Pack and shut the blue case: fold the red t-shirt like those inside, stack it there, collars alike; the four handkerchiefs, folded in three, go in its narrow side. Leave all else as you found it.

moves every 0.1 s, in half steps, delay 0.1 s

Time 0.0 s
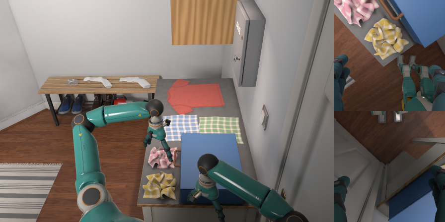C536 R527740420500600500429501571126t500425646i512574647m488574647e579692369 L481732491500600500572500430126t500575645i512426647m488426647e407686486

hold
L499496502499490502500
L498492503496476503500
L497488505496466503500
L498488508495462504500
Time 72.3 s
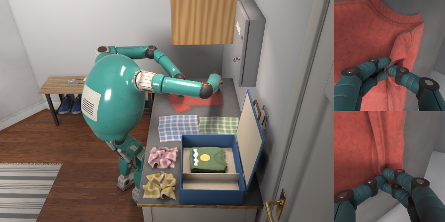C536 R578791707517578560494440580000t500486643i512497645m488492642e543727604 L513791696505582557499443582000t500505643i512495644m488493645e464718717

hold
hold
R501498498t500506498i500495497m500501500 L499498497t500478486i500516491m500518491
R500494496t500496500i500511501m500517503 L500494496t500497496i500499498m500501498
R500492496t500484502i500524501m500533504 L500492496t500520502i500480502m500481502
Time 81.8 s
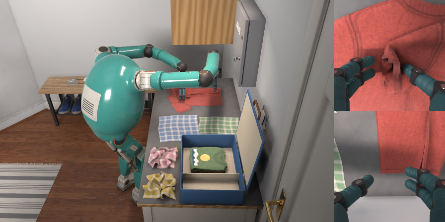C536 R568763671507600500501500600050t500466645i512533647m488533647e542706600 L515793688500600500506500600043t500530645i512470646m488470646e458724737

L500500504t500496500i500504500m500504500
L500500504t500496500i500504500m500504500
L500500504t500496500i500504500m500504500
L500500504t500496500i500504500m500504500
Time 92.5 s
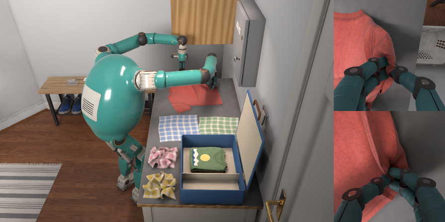C536 R569788710503600502566497575000t500494646i512507647m488506647e544724639 L518767737500600500506500600000t500506646i512494648m488495647e446711759

R501496503500496500500
hold
hold
hold
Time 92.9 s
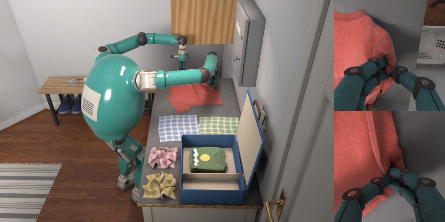C536 R569786711503600502562497578000t500494646i512507647m488506647e543723640 L518768737500600500506500600000t500506646i512494648m488495647e446711759

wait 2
R509496517499486497500 L498496483503500499500
R518494533500470496500 L496492466505500498500
R521492541502464497500 L496490459507500499500
R521494537502466497500 L496492459507500499500
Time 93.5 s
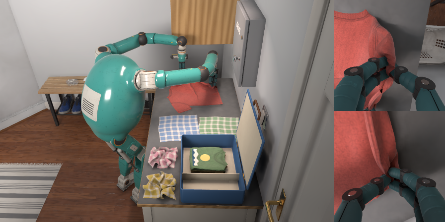C536 R572786716505600502551496586000t500494646i512507647m488506647e542723644 L517766733500600503506497600000t500506646i512494648m488495647e446710758

R517496528500470496500 L496498459507500499500
R514498517500476496500e494492519 L496508461507500499500
R512500511502478497500 L496512461507500499500
R511500509502478497500 L496510461507500499500
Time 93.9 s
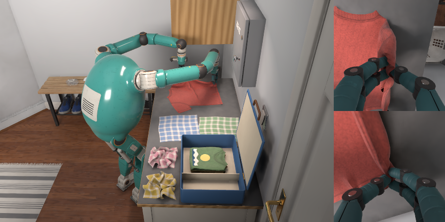C536 R576785721506600504532494595000t500494646i512507647m488506647e540723651 L516767724501600508506492599000t500506646i512494648m488495647e449709755

R510500510502478497500 L495510460509500500500
R510500510502480497500 L496512461509500500500
R509502500504484497500 L496518461506500501500
R506500490505488498500 L496522466504500500500
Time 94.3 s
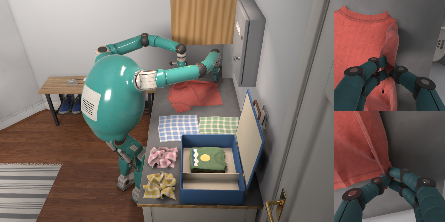C536 R578785723507600507516492598000t500494646i512507647m488505647e539723653 L515769716501599514506486599000t500506646i512494648m488495647e452709750

R505502482505490498500 L496526466505500498500
R503502483505492498500 L496524466507500499500
R503504483505492498500m500473484 L497524464506500501500
R505504482507492499500 L497526464504500500500
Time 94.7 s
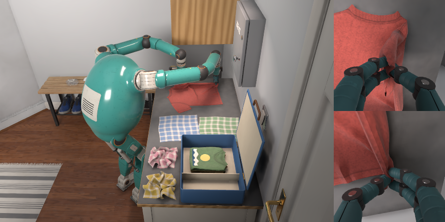C536 R579785720508599511509488599000t500494646i512507647m488505647e542723647 L514774708501598519506481598000t500506646i512494648m488495647e455711745

R503508479507494499500 L497532464505500498500
R501510478509498500500 L499534465505500498500
R502512476509500500500 L499536465504500500500
R502514476509500500500 L498538467504500500500
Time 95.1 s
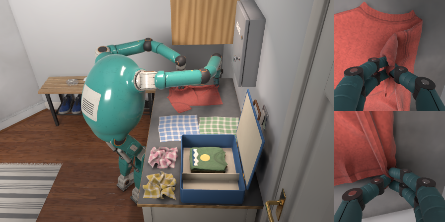C536 R579787715508598517506482598000t500494646i512507647m488505647e544724639 L514781700501597523506477597000t500506646i512494648m488495647e458714739

R500516475510498499500 L499536470
R499516477510498499500 L498534474
R500510484 L498522483
hold
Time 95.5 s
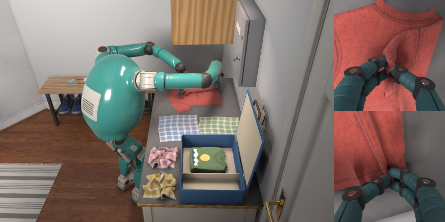C536 R579790710509597524505476597000t500494646i512507647m488505647e545726629 L513789694501597524506476597000t500506646i512494648m488495647e460718733

hold
hold
hold
hold
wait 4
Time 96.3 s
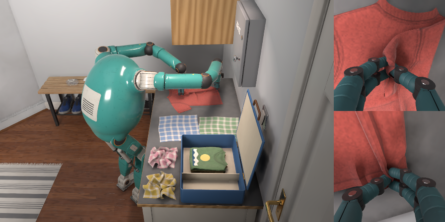C536 R579790710509597524505476597000t500494646i512507647m488505647e545726628 L513789694501597524506476597000t500506646i512494648m488495647e460719733

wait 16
R499500497507500499500 L501500498513500498500
R500500496516500500500 L499500497526500498500
R501498494519500499500 L498498495530500499500
R500498496519500499500 L500498496530500499500
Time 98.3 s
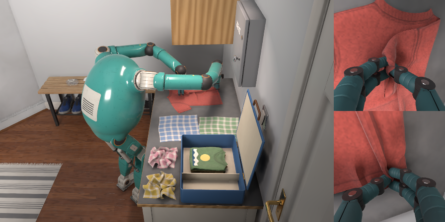C536 R579790710509595531505469595000t500494646i512507647m488505647e545727625 L513789694502594535506465593000t500506646i512494648m488495647e462718729

R499498497519500499500 L501500498530500499500
R500498496519498499500 L499500497530500499500
R500498496519498499500e497498464 L500500496531500497500
R500498496519500499500 L500498496529500498500
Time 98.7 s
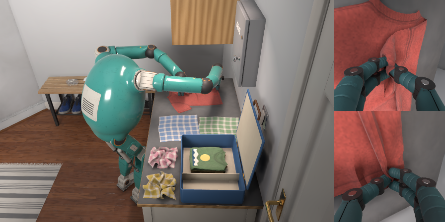C536 R579790709510590543504456590000t500494646i512507647m488505647e545728617 L513789694503583555505445583000t500505646i512494648m488495647e464717717

R500500496512500500500 L499498497519500499500
R500500500 L500500500
hold
hold
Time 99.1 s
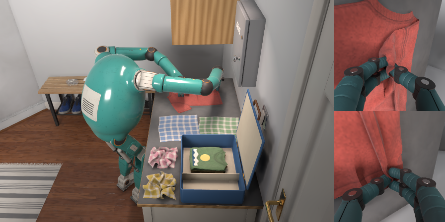C536 R579790709510586549504450587000t500494646i512507647m488505647e545728612 L513788694504576564505435576000t500505646i512494648m488495647e465718710

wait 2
Ri500473484 Li500519491m500518491
R500498500t500521486i500483490m500484490 Lt500488492i500509494m500507495
Rt500497497i500504498m500505498 L499500497t500510498i500489498m500488499
R499498497t500479500i500519500m500521500 L499498497t500526499i500476499m500476499
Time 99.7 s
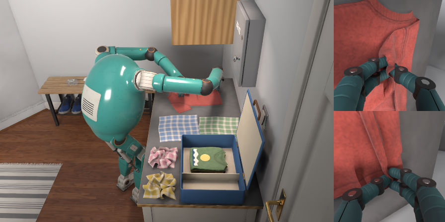C536 R579789709510586549504450587000t500494645i512507647m488506647e545728613 L513788694504577564505436576000t500506646i512493647m488495647e465718710

R499498497t500475501i500522500m500523500 Lt500529500i500473500m500472500
R501498498t500476501i500521500m500520501 L501498498t500521500i500481500m500480500
R501496498t500491500i500509500m500508500 L500498496t500508500i500492500m500491500
R499496497t500499500i500502500 L499498493t500501500
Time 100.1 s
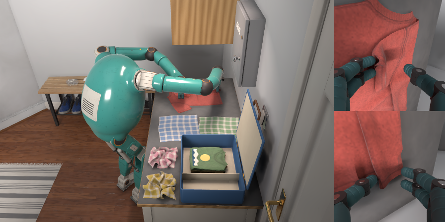C536 R579789709510586549504450587042t500469645i512529646m488528646e545727612 L513788693504577564505436576048t500533645i512468646m488469646e465718709

R499496497 L499498493
R500496496 L499498493
R500496496t500501500i500499500 L499498493
R498496495 L500496491
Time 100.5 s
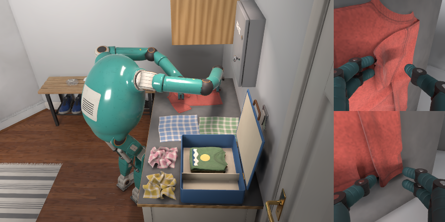C536 R579788708510586549504450587041t500470645i512529646m488529646e545727611 L513787691504577564505436576049t500533645i512468646m488468646e465718708

R498494492498500499500 L501494487496500500500
R500490488496500500500 L499492481493500501500
R500488488 L497490480490500501500
R497486485495500502500 L498488478488500500500
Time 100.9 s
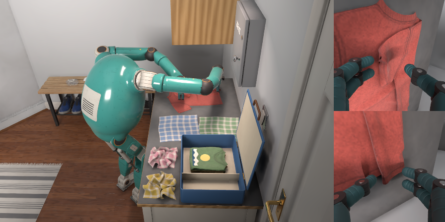C536 R579786706510587548504452588041t500471645i512528646m488529646e545725610 L513786688504579562505438579049t500533645i512468646m488468646e465717707

R493478471486500501500 L497478473478500502500
R490466456477500501500 L494468465469500503500
R489462450471502502500 L493462464464500503500
R489464450471502502500 L491462463462500502500
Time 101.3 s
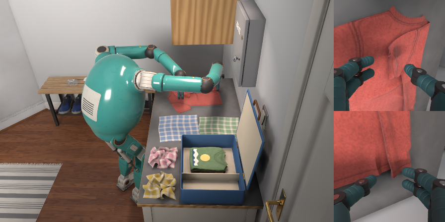C536 R577781698510592537504463593040t500471645i512528646m488529646e545721608 L512781681503589546506454588049t500533645i512468646m488468646e465714711

R486466451473500503500 L490464465465500501500
R485470448474500502500 L489466466467500502500
R485472448474502502500 L488466468469500503500
R484474450474502502500 L489466471470500501500
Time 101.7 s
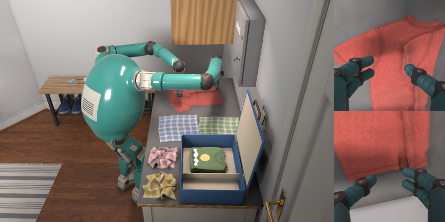C536 R574774687509598518505482598040t500471645i512528646m488529646e544715607 L510773673501597522506478597049t500533645i512468646m488468646e464711719

R484472450474500502500 L487464470470500501500
R484476455476500503500 L488468473471500502500
R490484472 L494480483480500503500
R497496489495500502500 L498494495
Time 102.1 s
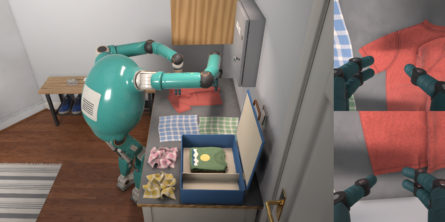C536 R571768677507600501506499600040t500471645i512528646m488529646e544711605 L507766667500600501506499600049t500533645i512468646m488468646e462712726

hold
hold
R507522492499498502500t500504500i500496500m500496500 L505526487t500496500i500504500m500504500
R512544482501496503500t500505500m500495500 L509552471i500505500
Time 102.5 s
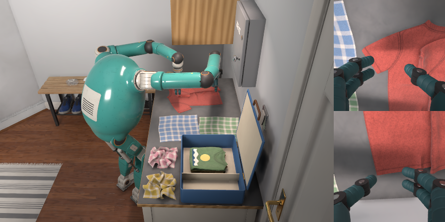C536 R571769676507600500506500600040t500471645i512528646m488528646e544710605 L508766666500600500506500600048t500533645i512468646m488468646e462712727

R516556475500496504500t500505500i500495500e498510487 L511564463t500495500m500505500
R518554476500496504500t500501500i500499500m500499500 L512562466t500495500i500505500m500504500
R515554476500496504500t500509498i500493499m500493499 L511560467t500497500i500502500m500502500
R513554480500496504500t500501500i500498500m500498500 L510560469t500491498i500508499m500507499
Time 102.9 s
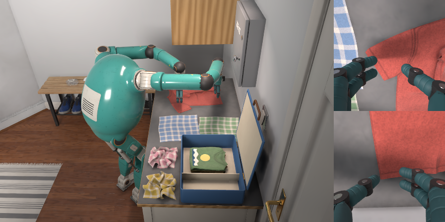C536 R574780671503600499503500600031t500476645i512524646m488524646e543713603 L510780659499600500506500600037t500527645i512473646m488473646e464718719

R510542487t500509497i500493498m500493498 L508548482t500497500i500502500m500502500
R503532495502498501500t500497501i500501501m500501501 L502536492t500490497i500508498m500507498
R500526500 L500528500t500504501i500498501m500499501
R500526500i500503501m500503501 L500526500m500498501
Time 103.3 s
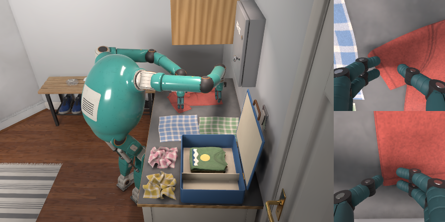C536 R575789668501600500501500600022t500480644i512520646m488520646e543716602 L511789655500600500507500600024t500520644i512479645m488478645e464724714

R500520500 L500522500i500496501
R500514500 L500516500
R500512500 L500512500
R500510500 L500510500
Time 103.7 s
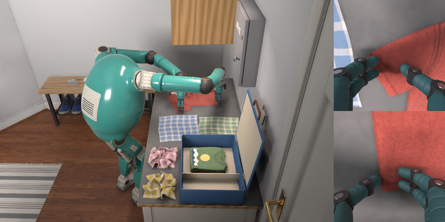C536 R575793668502600500501500600028t500477645i512522646m488522647e543718603 L511793655500600500507500600033t500526645i512475647m488475647e464726713

R500506500
hold
hold
Ri500501501 Li500498501m500498501
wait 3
Rm500501501 Lt500499501m500498501
Li500497501
Lm500497501
Ri500502501
hold
